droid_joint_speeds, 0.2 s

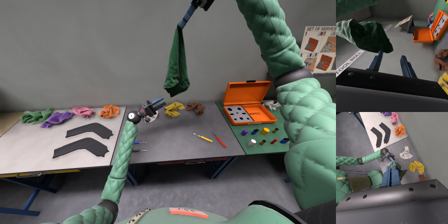R joints 84 38 -42 109 104 -98 -3, 685 -113 1520, 12 56 -82, 98 -22 0, 2. L joints 11 6 -14 111 102 -50 -165, 705 -25 1128, 29 -90 34, 23 -28 -93, 49. Torso joints 819. Base. Head -5 44. Camera 145 -10 1581, 71 -6 -70, -9 -100 0

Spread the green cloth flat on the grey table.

[0.00, 0.00, 0.00, 0.00, 0.00, 0.00, 0.00, 0.97, 0.00, 0.00, 0.00, 0.00, 0.00, 0.00, 0.00, 0.56, 0.000, 0.000, 0.000, 0.00, 0.00, 0.00]
